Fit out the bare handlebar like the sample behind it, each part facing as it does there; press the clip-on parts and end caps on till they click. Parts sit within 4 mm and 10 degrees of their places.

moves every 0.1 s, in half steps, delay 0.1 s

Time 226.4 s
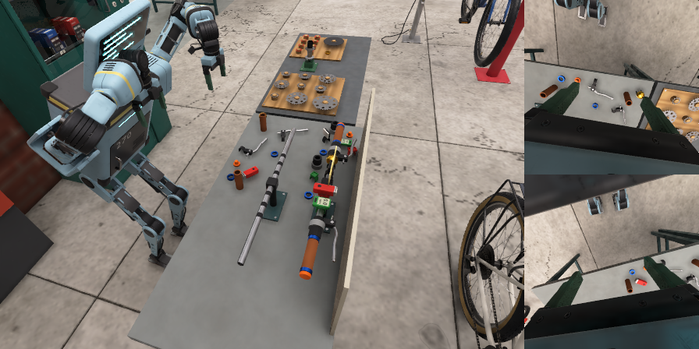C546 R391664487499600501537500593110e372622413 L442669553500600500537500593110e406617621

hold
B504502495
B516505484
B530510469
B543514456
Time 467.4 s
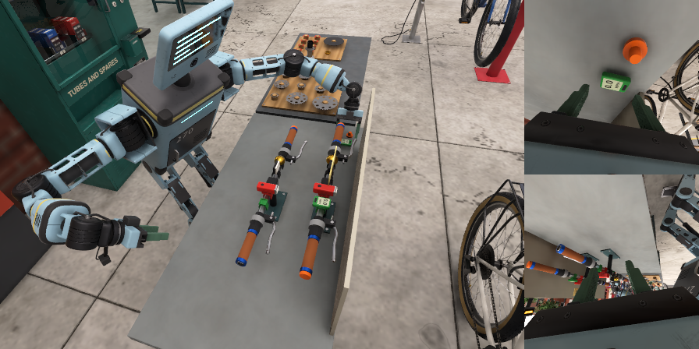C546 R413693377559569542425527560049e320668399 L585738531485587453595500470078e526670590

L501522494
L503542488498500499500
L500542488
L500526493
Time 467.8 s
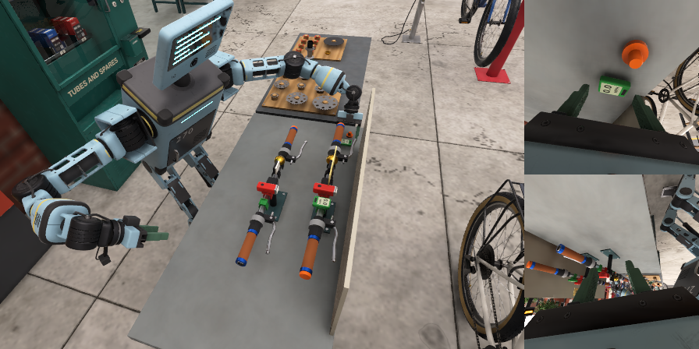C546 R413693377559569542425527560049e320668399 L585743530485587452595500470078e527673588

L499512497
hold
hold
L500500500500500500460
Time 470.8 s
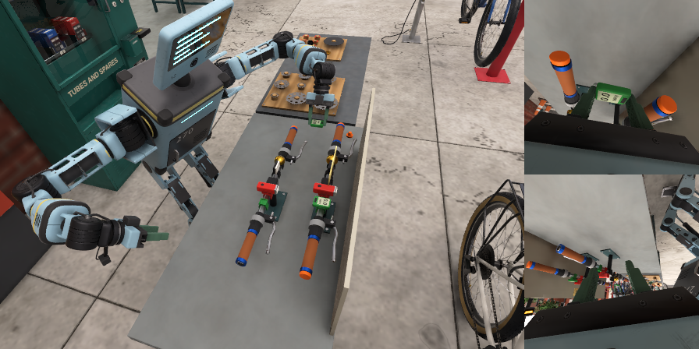C546 R413693377559569542425527560049e320668399 L545703512487587452596499471053e518655608

L468466468499502502500
L477478481
L489488491
L497496498
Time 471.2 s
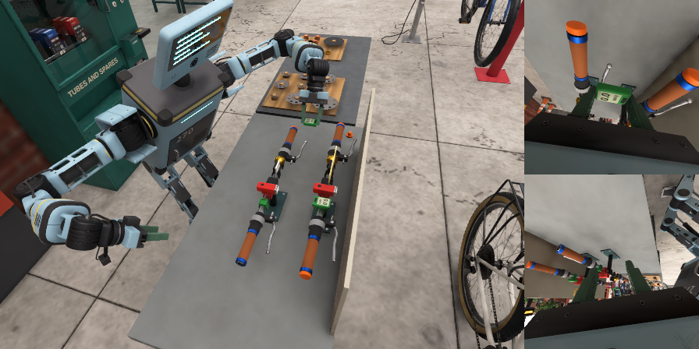C546 R413693377559569542425527560049e320668399 L538696505485587452596500470053e519652604

hold
hold
B500499500
B501495500
B503490500
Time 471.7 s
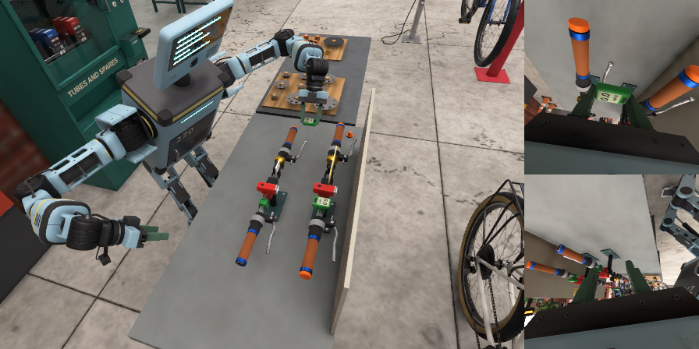C546 R413693377559569542425527560049e320668399 L537695505485586452595500470053e519652604

B506485500
B507481501
B508476501
B509472500
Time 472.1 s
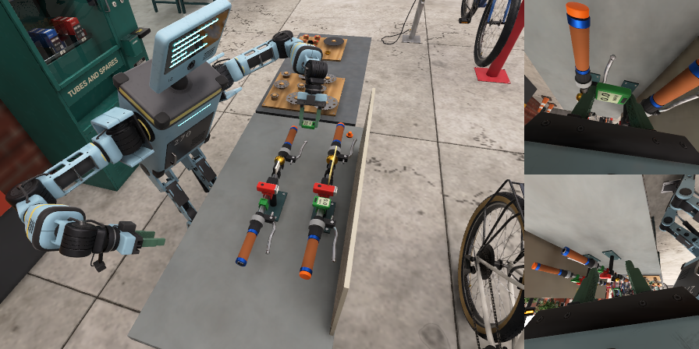C546 R411693371559569542425527560049e318668393 L536695499485586452596500470053e517652598

B511469500
B512467500
B512465501
B512464501
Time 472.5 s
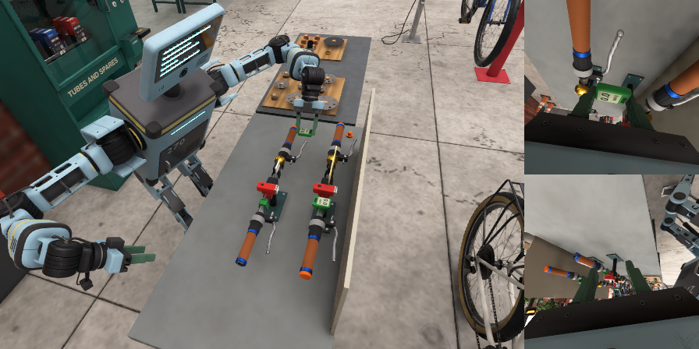C546 R407693358559569542425527560049e314668380 L531695486485586452596500470053e512652585

B513463501
B513463500
B513464500
B512465500
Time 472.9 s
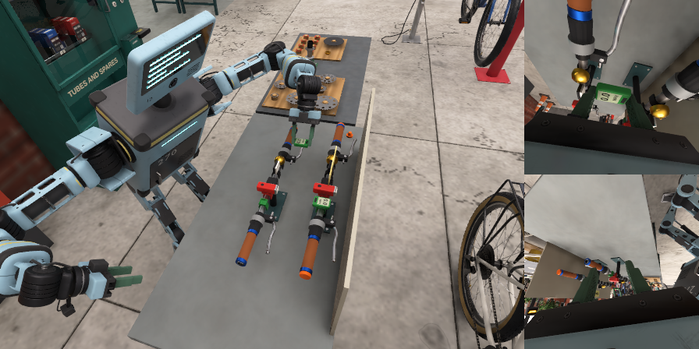C546 R402693342559569542425527560049e309668364 L526695470486586452596500471053e507652569

B511468501
B510471501
B509474500
B508478500
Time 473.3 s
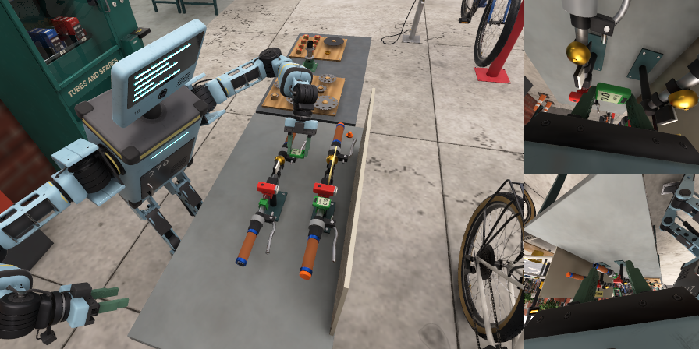C546 R397693327559569543425527560049e304668350 L521695456486586452596500471053e502652555

B506482500
B504487500
B503492500
hold
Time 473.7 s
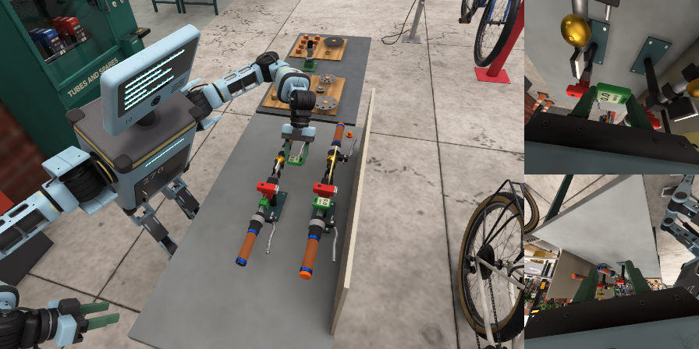C546 R394694319559569543425527560049e301668342 L518695448486586452596500471053e499652547

hold
hold
hold
hold
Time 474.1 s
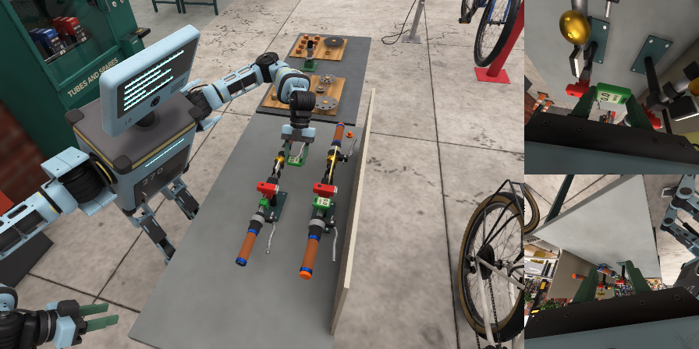C546 R394693319559569543425527560049e301668341 L518695448486586452596500471053e499652546

hold
hold
hold
L487498487504514490500
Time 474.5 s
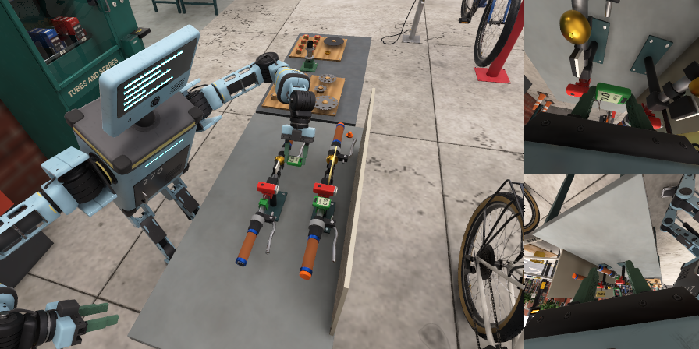C546 R394693319559569543425527560049e301668341 L518695448486586452596500471053e499652546

L474494474507530481500
L466492467510548473500
L466492467513560468500
L470494469516566470500
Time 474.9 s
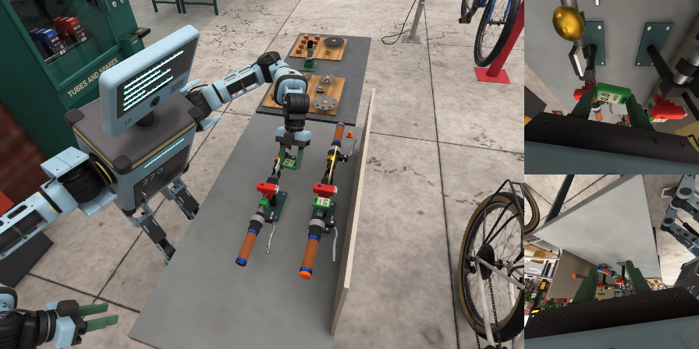C546 R394693319559569543425527560049e301668341 L512694442487591460583488446053e501649541

L472496473517568473500e512468436
L474496474517570477500e509472437
L474496474517572480500e506474433
L475500472518572483500
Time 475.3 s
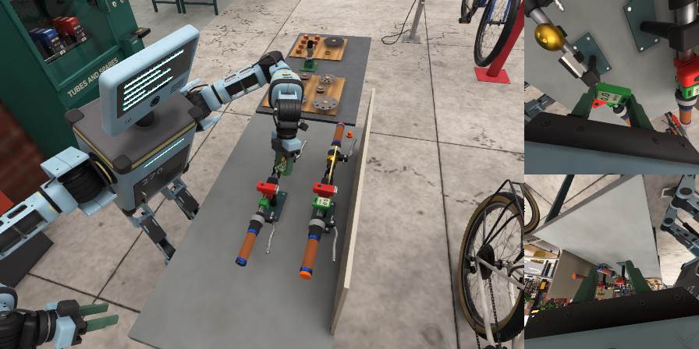C546 R394694319559569543425527560049e301668341 L506693437490597478542485411053e503642527

L476502471517572485500
L474504470517574487500
L474504470518574490500
L476506471519574493500
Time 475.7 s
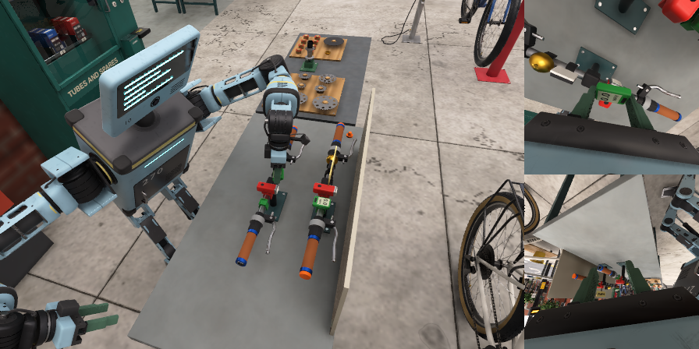C546 R394693319559569543425527560049e301668341 L501693430493600496488496401053e504639512

L476506471519574496500e491490428
L476506473518572497500
L477506476520572498500
L480508483521574501500
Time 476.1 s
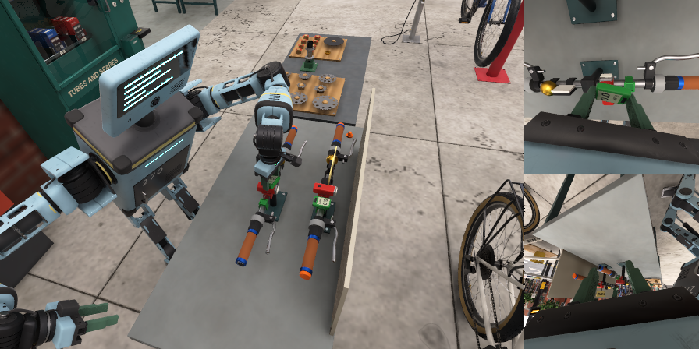C546 R394693319559569543425527560049e301668341 L496695424499599513438510422053e503637496

L482510487523574505500
L485512493525572506500
L487512499525570509500e481492455
L491514504528570513500e478484460
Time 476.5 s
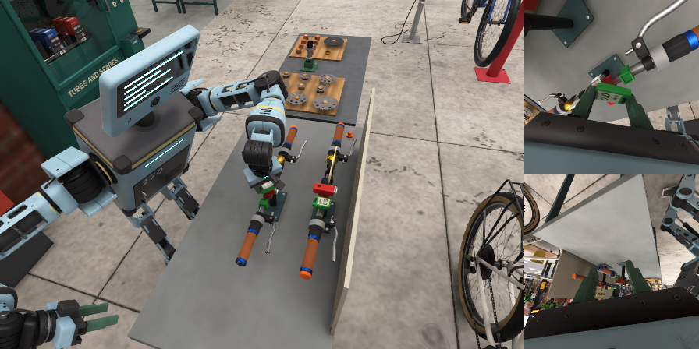C546 R394693319559569543425527560049e301668341 L492697422507595529407517469053e500639483

L493516507528568515500e476480464
L495518508525560516500e482492468
L497520508523548517500e486498473
L500518504518534513500e485492479
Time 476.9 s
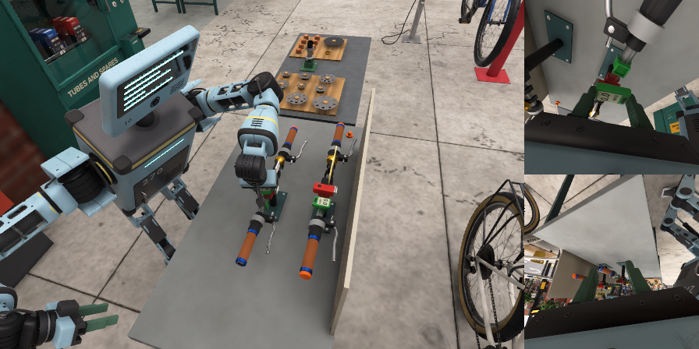C546 R394693319559569543425527560049e301668341 L491701424514589543402507517053e496636475

L501512503511522509500e490494486
L500506500
hold
L500502500500500500500
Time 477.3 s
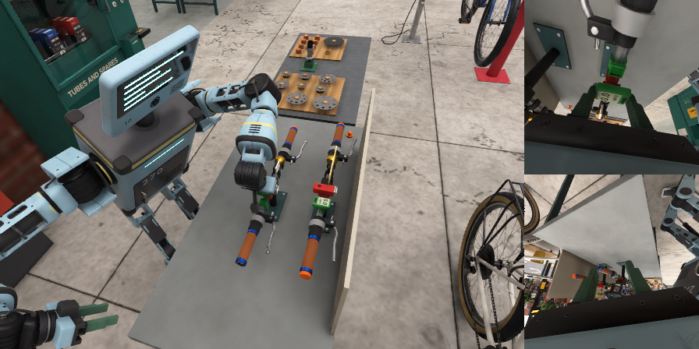C546 R394693319559569543425527560049e301668341 L491703424515587548405500531053e494636472

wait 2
L498508492
L495516482
L492522476500502500500
L494518480
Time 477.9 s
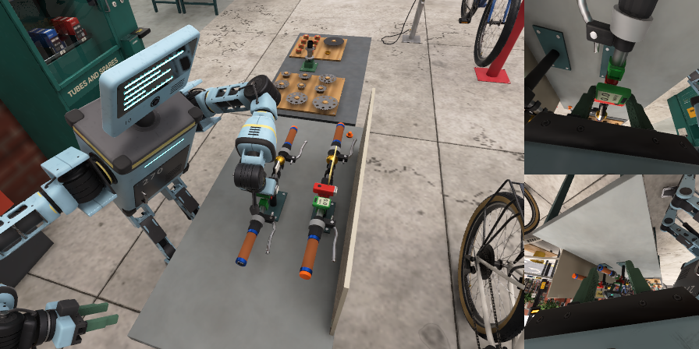C546 R394693319559569543425527560049e301668341 L490704422515587548405499531053e493637470

L496516488
L499512497
L500510500
L500510500
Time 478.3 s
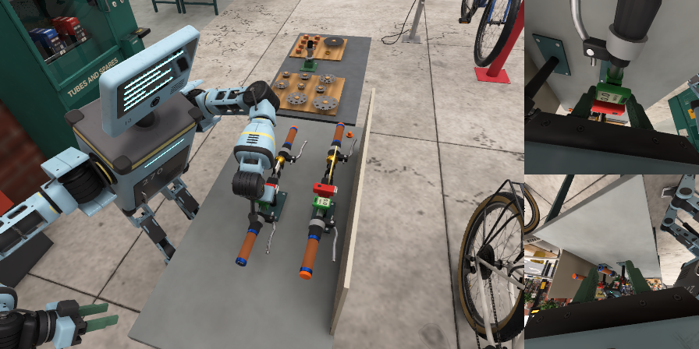C546 R394693319559569543425527560049e301668341 L489708419516586548405499532053e492639467

hold
hold
hold
L500510500
L500518500
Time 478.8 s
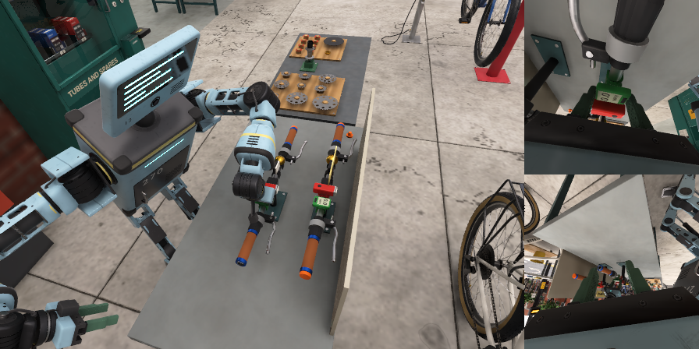C546 R394693319559569543425527560049e301668341 L489709419516586548405500532053e492640466

L502526501
L502534501
hold
hold
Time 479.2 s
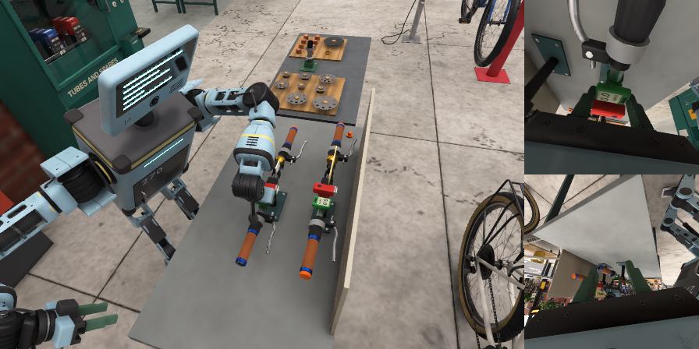C546 R394693319559569543425527560049e301668341 L489709420516586549405500532053e492640466

hold
L500516500
L500504500500500500515
L500500500
hold
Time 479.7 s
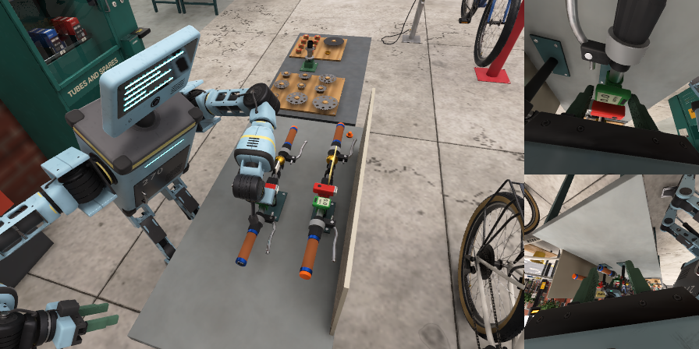C546 R394694319559569543425527560049e301668341 L489710419516586549405499532068e492641466

hold
hold
hold
L501484506
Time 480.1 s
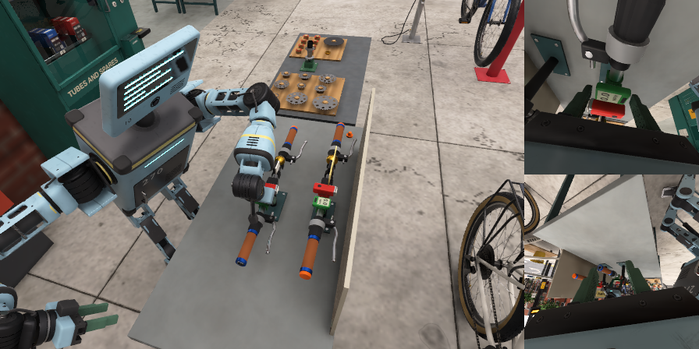C546 R394693319559569543425527560049e301668341 L489709420516586549405500532068e492640466

L503466514
L514448527499506502500
L527438543497510501500e510456556
L542442564497514501500
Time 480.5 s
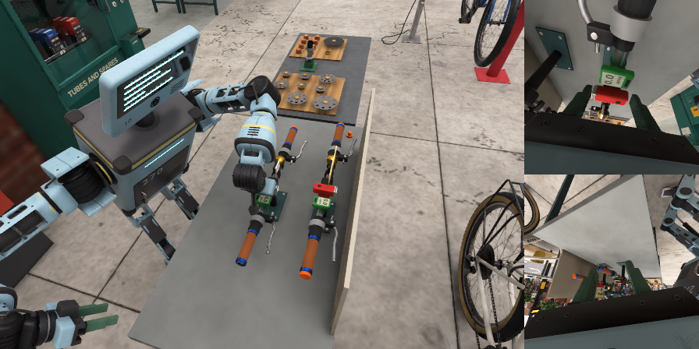C546 R394693319559569543425527560049e301668341 L492701424517586548406500534068e493637470

L553454581499514502500
L561468590499514502500
L566478594497514501500e522490608
L565486595497512501500e516496609
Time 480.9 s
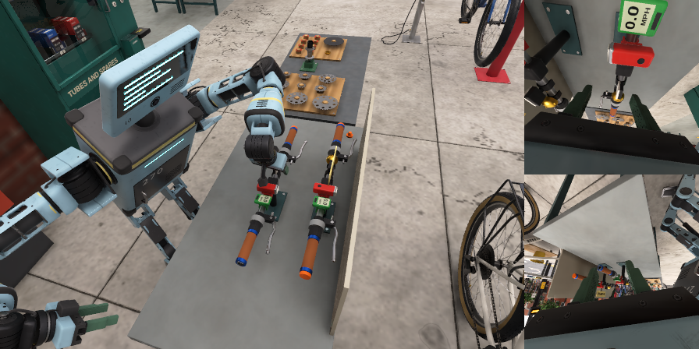C546 R394693319559569543425527560049e301668341 L503692441521587544410500544068e498630490

L563492596499510502472
L562496598499510502500
L561500599498512499500
L559500601498512499500e495526606
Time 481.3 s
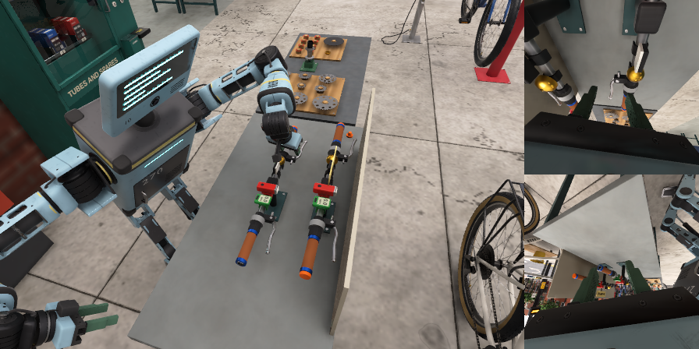C546 R394693319559569543425527560049e301668341 L517690462524588540414500551044e501632514

L559502601500510500500e487526603
L559506598500510500500e489546597
L559510598500512500500e487558593
L561514599500512500500e483566588
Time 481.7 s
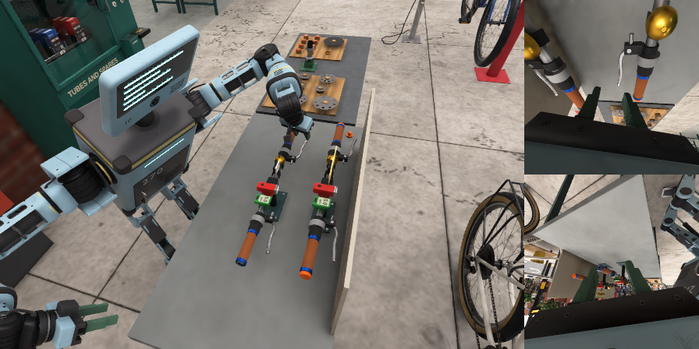C546 R394693319559569543425527560049e301668341 L530691484527589537419500559040e499639536

L562516598501512498500e478560576
L563520596501514498500e474556568
L564522594501514498500e471554562
L566528594501514498500
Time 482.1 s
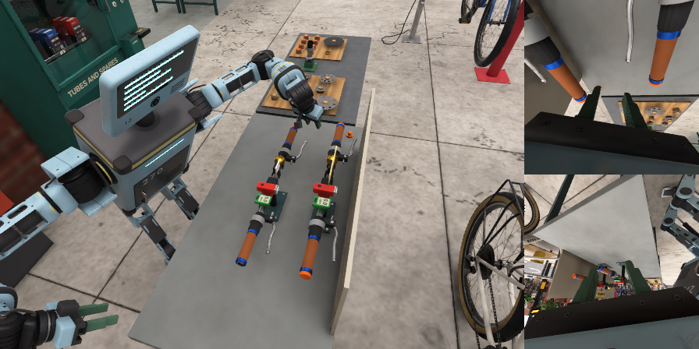C546 R394693319559569543425527560049e301668341 L544695505531589534425501566040e495652554

L568534587501514498500
L571540582501516498500
L574544577501516498500
L576550571502516497500
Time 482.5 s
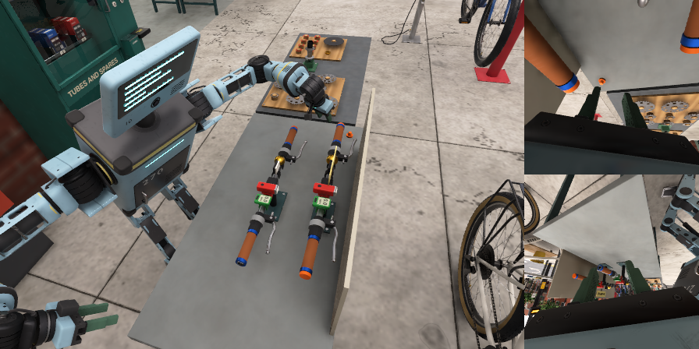C546 R394693319559569543425527560049e301668341 L558703523535589531433501574040e489662563

L576556564502516497500
L577564558501516498500
L579570552501516498500
L578574544502516497500
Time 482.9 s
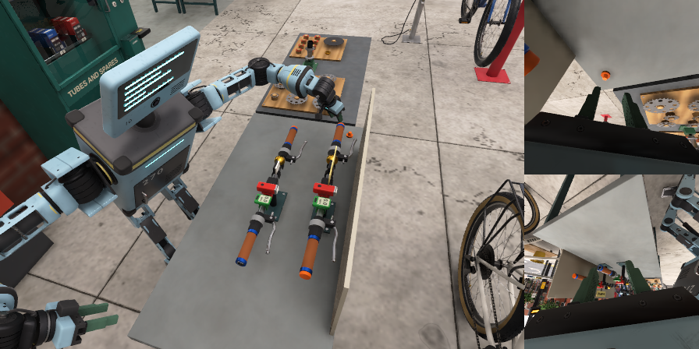C546 R394693319559569543425527560049e301668341 L575715538539588528442500581040e488665565

L575578538502516497500
L564574526499514497500
L549564516499512497500
L531548507499510497500
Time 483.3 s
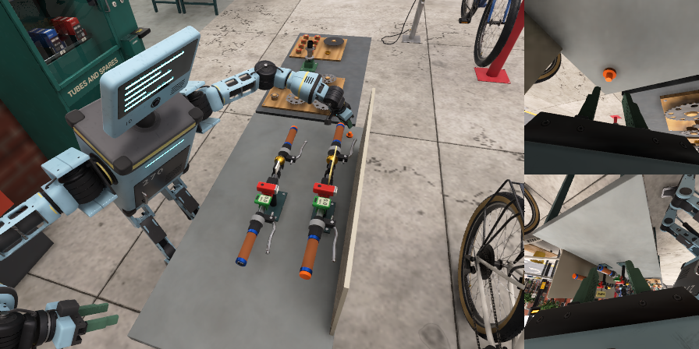C546 R394693319559569543425527560049e301668341 L589731546543587525451500587040e494666558

L518532502499506497500
L508516498
L502506497
hold
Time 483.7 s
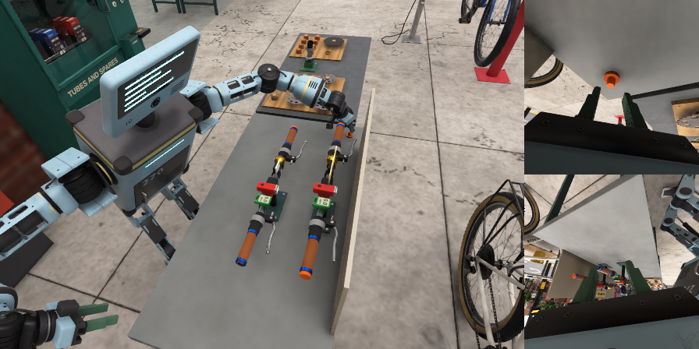C546 R394693319559569543425527560049e301668341 L593737547544587523454500589040e497668554

hold
L507520500
L513538499
L513538499
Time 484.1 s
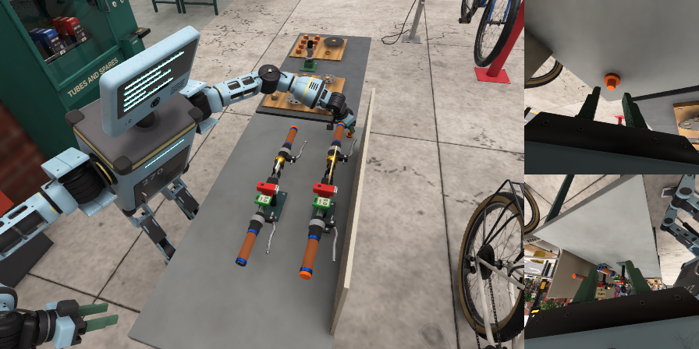C546 R394693319559569543425527560049e301668341 L594740547544587523454500589040e497668553

L509524501
L502510501
hold
L500500500
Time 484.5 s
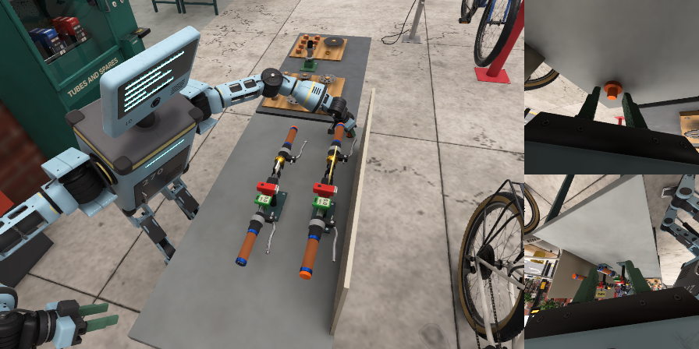C546 R394693319559569543425527560049e301668341 L595745547544587523454500589040e499671549

L501500498500502500460
hold
L500500500500500500500
hold
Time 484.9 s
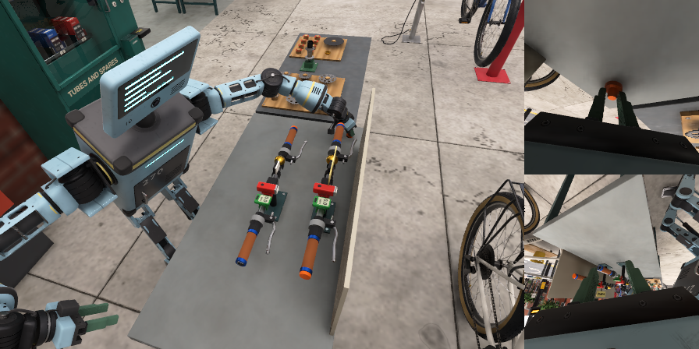C546 R394693319559569543425527560049e301668341 L595745547545587522455500589017e499671549

hold
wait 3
R517492518 L497484498
R537486539501498498500 L490466494497498501500
R559484560501490494500 L472446487483492508500
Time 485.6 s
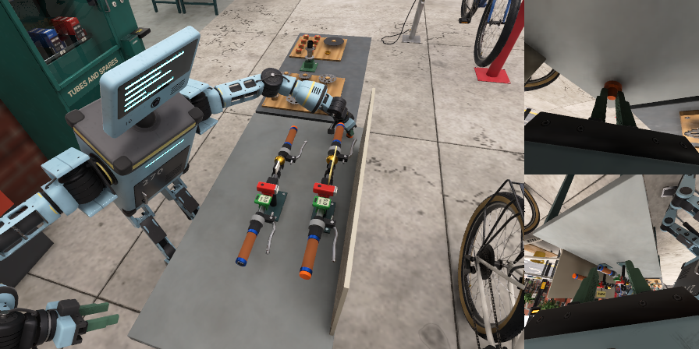C546 R396693320559569543425527560049e301668341 L595743546545587523454500589016e499670550

R572484573503480488500 L456434477471486517500
R577486584503474483500 L433432463461480525500
R577490588504470479505 L419438449458478530500e474484538
R573492591503468476500 L411444442457476535500e475486532
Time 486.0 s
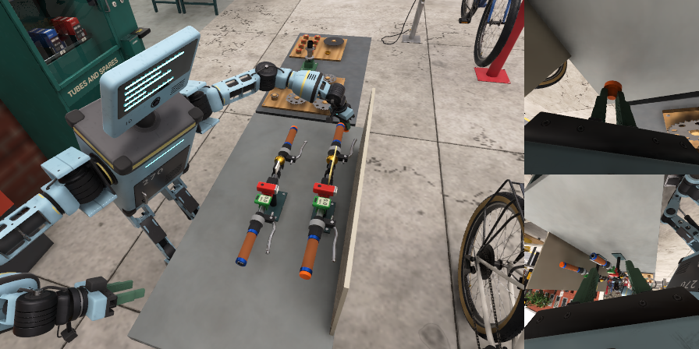C546 R410689335558563551420532551049e308667336 L586731542534594510445511583016e494667558

R569494593504470474500 L409448434461476537500
R565496595504472474500 L409454427465478537500
R563492596504472472500e556498478 L411454423468478536500
R562490598506472471500e565498479 L416456419472480537500
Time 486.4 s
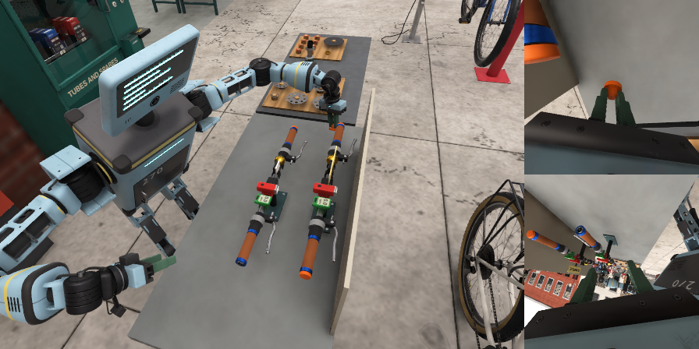C546 R426688355555552565418546533054e320666331 L567719528510598486428517567016e489665564

R562490598506472471500 L421458415475480536500
R563492596509472470500 L424462410478480536500
R564490594511472467500 L425462408479480534500
R567486589513472464500 L426464407480482535500
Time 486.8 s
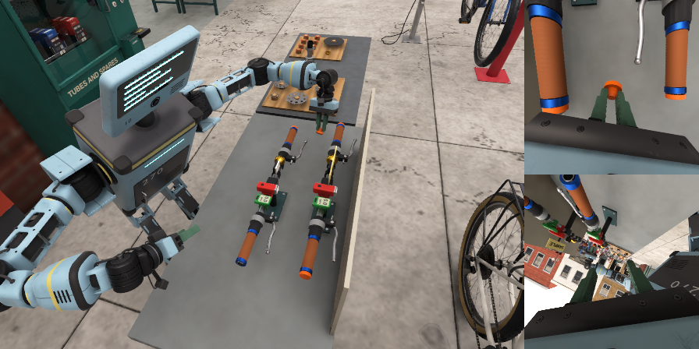C546 R440686376550537579424563518054e336667327 L549710510489594468415508553016e488665565

R572482585516470460500 L428466408482482533500e504492493
R573482583518470457500 L429466406484482533500e501492494
R571482580518474457500 L430466404484482533500e504494493
R558486574515482465500 L429470406485482531500e506496490
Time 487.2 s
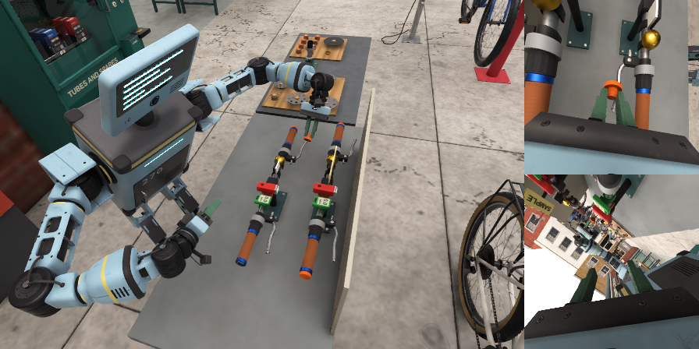C546 R456683395538515591442581511054e360677327 L534703491473585454409493540016e489664564

R541488566511488474500 L431468407485482531500e508496491
R526494552506494487500 L428470408487484532500e510492485
R515498536 L426472407487486532500
R505500518 L425472408488486530500
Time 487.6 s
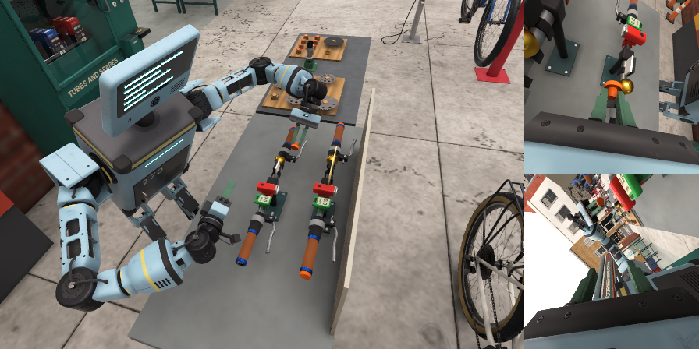C546 R466681409529500596458590513054e377686332 L519696471462572443408475530016e490663562

R500502507500500500500 L424474410490486531500
R500500500 L422476413489488533500
L419476414490490534500
L417478417490490534500e518490471
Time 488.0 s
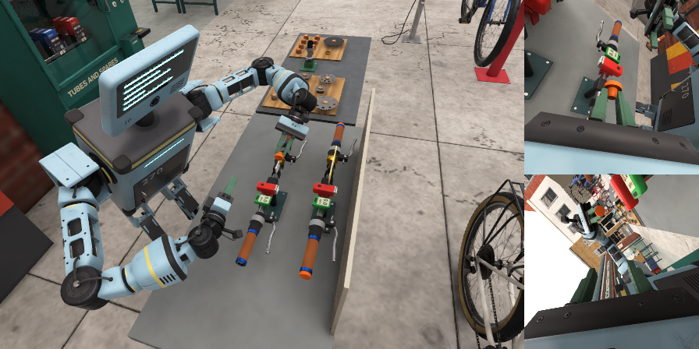C546 R466681412529500596458590513054e378686333 L502691452453558434413457524016e493662558

L416478419491492532500e520490468
L414480423493494531500e524492458
L416484426496496526500e526492450
L425482434496498514500e524486451
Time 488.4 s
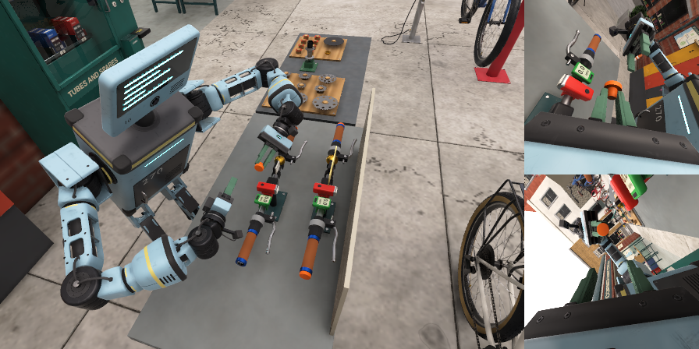C546 R466681412529500596458590513054e378686333 L484686435445542428424439522016e498660550

L438486445e520480453
L454488460499500502500
L471490475
L487496487
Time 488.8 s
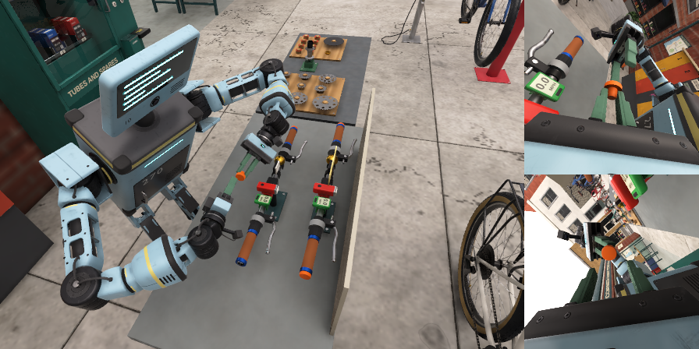C546 R466681412529500596458590513054e378686333 L471683424443538427428435523016e502656541

hold
hold
hold
R508502505
R517504511
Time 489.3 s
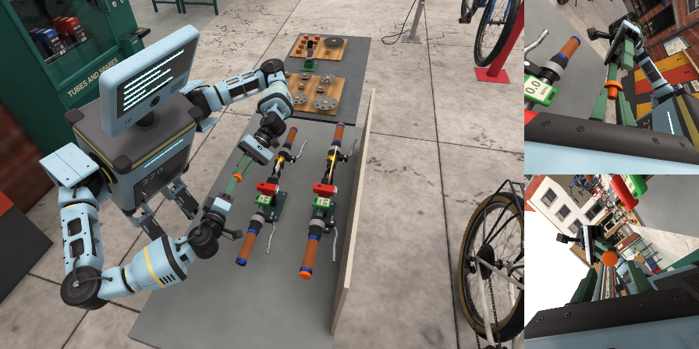C546 R466681412529500596458590513054e378686333 L469682422443537427428435523016e503656539

R517502522
R514500530
R509500527
R505500518
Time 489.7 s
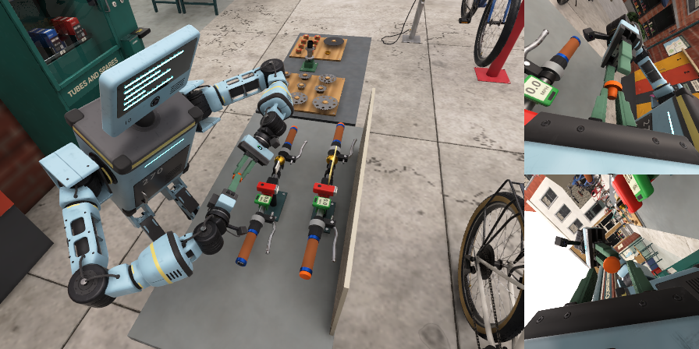C546 R470681416529500596458590513054e382686335 L469682422443538427428435523016e503656539

R502500508
R501500503
hold
R500500500500500500460
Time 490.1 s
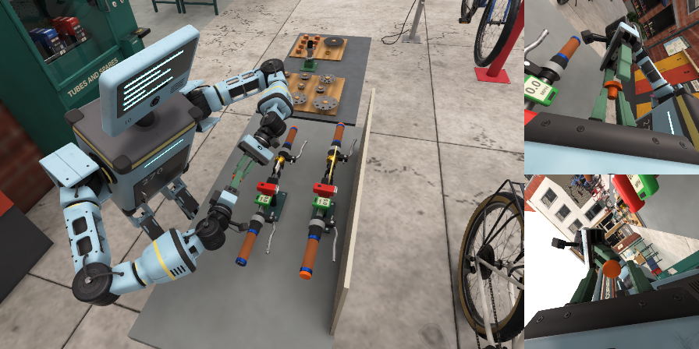C546 R471681418529500596458590513054e384686335 L469682422443538427428435523016e503656539

R500500500500500500460
R500500500500500500460
R500500500500502500466
hold
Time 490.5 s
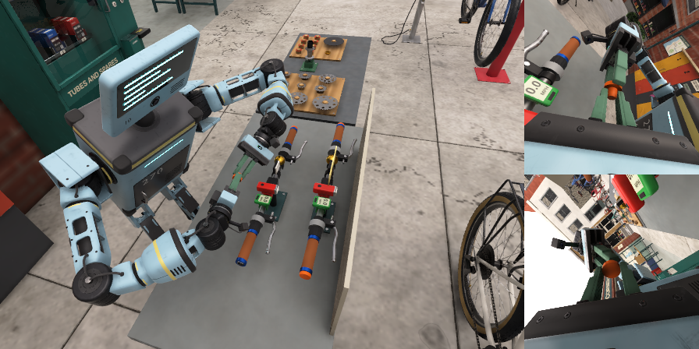C546 R471681419529500596458590513030e384686335 L469682422443538427428435523016e503656539

L500500500
hold
hold
L500500500500498500524
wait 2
